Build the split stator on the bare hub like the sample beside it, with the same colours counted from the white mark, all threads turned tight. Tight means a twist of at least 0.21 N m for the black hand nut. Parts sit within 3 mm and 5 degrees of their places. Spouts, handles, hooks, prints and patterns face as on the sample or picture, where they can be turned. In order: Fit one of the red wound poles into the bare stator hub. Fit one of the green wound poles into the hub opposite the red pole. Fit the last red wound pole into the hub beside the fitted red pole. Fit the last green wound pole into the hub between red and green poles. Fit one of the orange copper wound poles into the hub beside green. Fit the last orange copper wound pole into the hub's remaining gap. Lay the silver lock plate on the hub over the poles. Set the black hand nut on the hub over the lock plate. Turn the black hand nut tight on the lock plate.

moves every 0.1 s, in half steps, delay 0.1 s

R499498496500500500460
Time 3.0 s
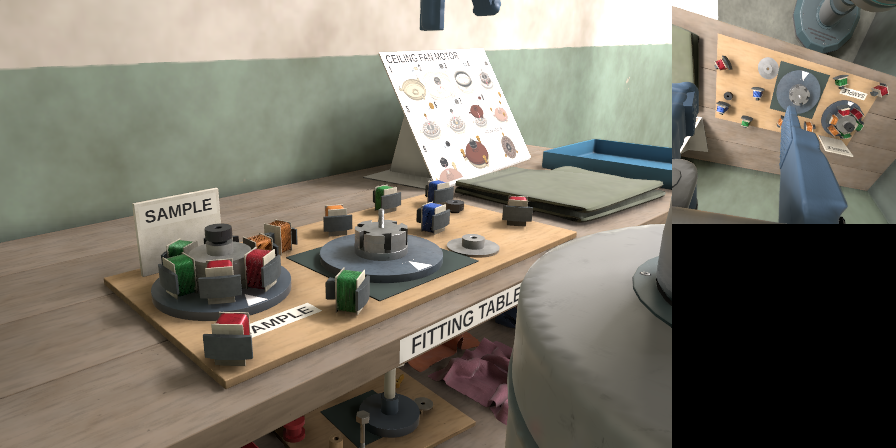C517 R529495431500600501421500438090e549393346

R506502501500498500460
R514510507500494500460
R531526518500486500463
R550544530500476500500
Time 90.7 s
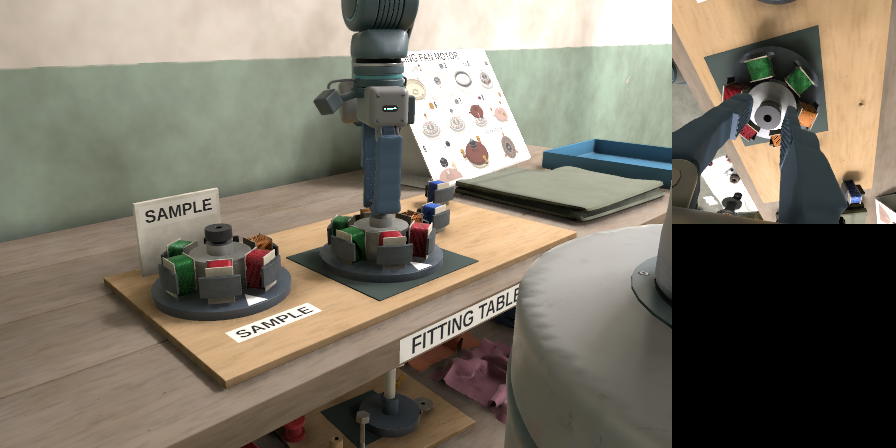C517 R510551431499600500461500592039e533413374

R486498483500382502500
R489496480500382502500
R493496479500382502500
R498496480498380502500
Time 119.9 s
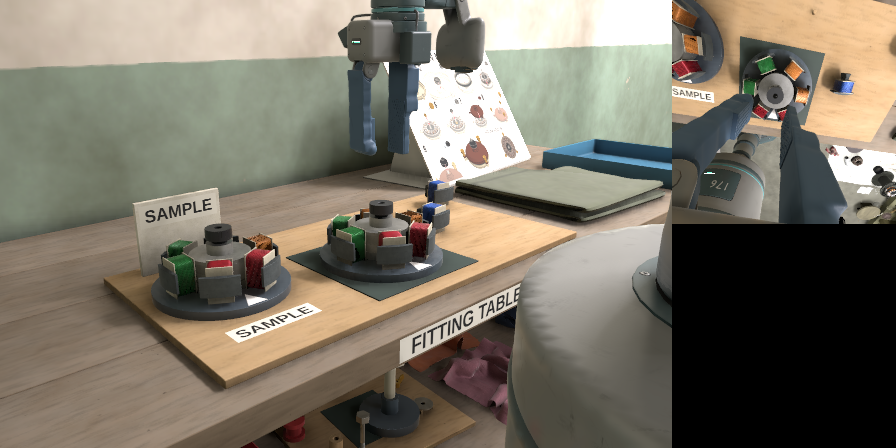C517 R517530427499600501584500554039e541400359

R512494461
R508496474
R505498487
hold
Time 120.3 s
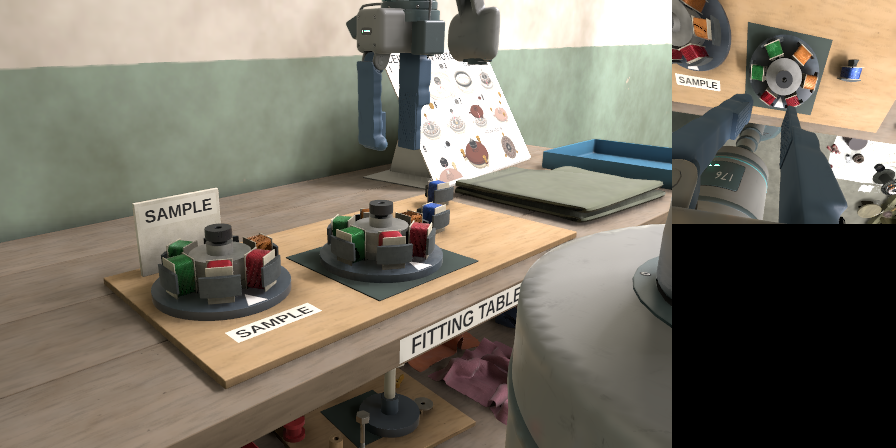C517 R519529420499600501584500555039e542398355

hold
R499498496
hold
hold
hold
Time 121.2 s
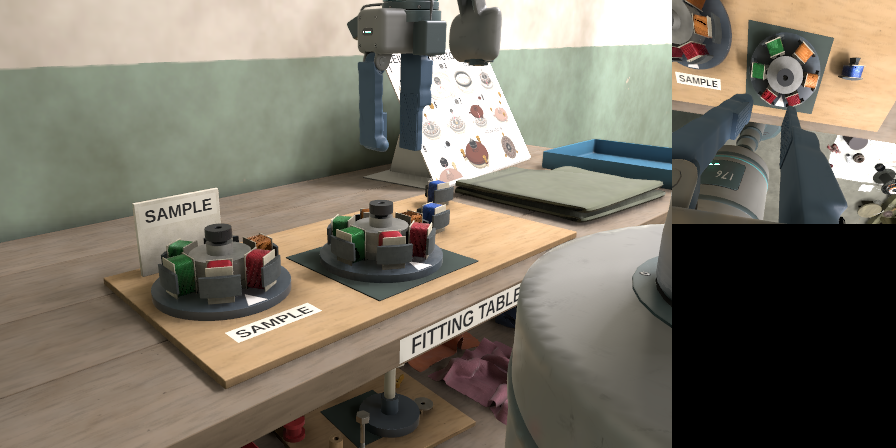C517 R519529420499600501584500555039e542398355

hold
hold
hold
hold
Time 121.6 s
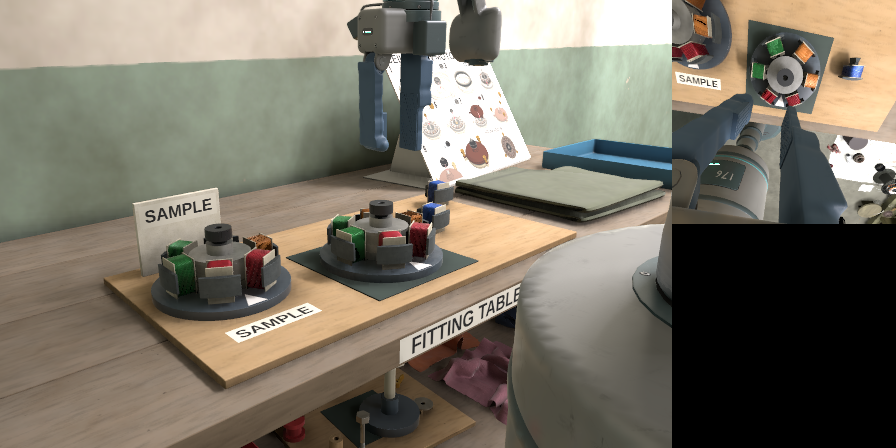C517 R519529420499600501584500555039e542398355

done
